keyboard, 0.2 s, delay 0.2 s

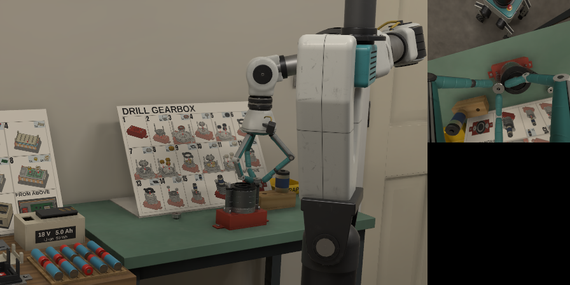R 120 416 1675, 0 100 0, -97 0 23, 27, tips 0 -20 167, 17 10 167, -17 10 167. Base. Camera 500, 1 18 98, 100 -4 0

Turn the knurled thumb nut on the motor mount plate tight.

> w1 e17 x5 thumb 0 4 0 index -3 -1 0 middle 2 -2 0
